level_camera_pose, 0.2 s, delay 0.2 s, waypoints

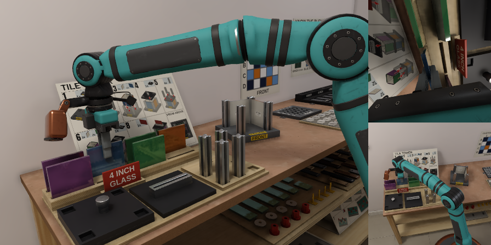R -227 283 752, 0 100 0, 61 0 -79, 8. Base. Camera 371, -1 27 96, 100 5 0
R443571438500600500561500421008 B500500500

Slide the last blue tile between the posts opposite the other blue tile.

R443556438500600500561500421000
